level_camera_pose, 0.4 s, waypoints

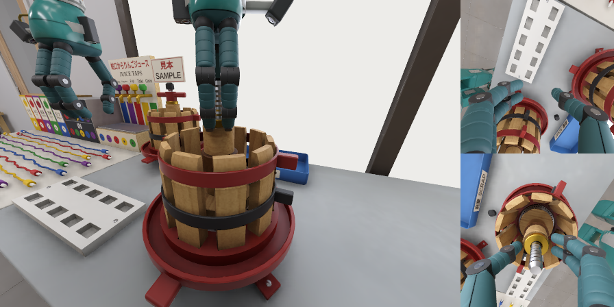R -16 31 218, 0 100 -1, 8 -1 -100, 46, tips 0 -33 146, 12 30 146, -12 30 147. L -255 31 297, 1 100 -1, 6 1 100, 45, tips 0 31 145, 12 -30 147, -12 -31 147. Base. Head 30 23. Camera 249, 0 38 92, 100 0 0
R496508304500600499508499400046t500500500i500500500m500500500 L436508324501600499506501600045t500500500i500500500m500500500 B500500500 E500500

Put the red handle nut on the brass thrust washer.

R497505304500600499508499400048i500501500m500502500
